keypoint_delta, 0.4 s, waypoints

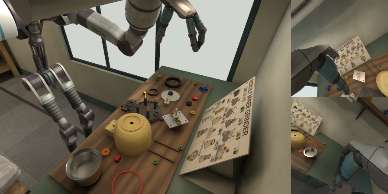R -464 198 193, 0 100 0, 87 0 -50, 119, tips 21 -14 152, 30 130 154, 6 130 155. L 109 209 576, 0 100 0, -86 0 50, 119, tips 21 14 152, 30 -130 154, 6 -130 154. Base. Camera 629, -1 62 78, 100 2 0

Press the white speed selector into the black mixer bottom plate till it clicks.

R622570547499500498515499530 L499499501501500499501500499 B500500500
